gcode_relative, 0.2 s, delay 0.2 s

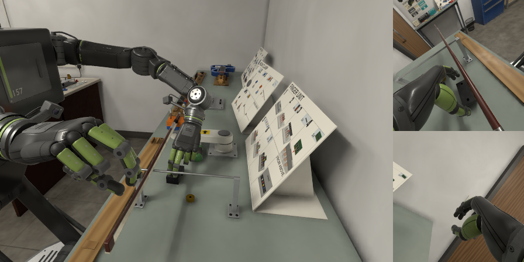R 539 -363 269, 72 -8 -69, 68 -9 72, 20, tips 15 29 124, 23 64 125, 7 65 125, -10 40 66, -22 39 59. L 528 21 52, -18 2 -98, 8 100 0, 86, tips 15 4 124, 24 -97 125, 6 -97 125, -10 -40 66, -22 -39 59. Base. Camera 673 -617 470, -12 90 -42, 99 14 1

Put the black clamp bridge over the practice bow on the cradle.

T2 G91 G1 X-0.4 Y-0.4 Z-2.8 A0.0 B0.0 C0.0 S85.4
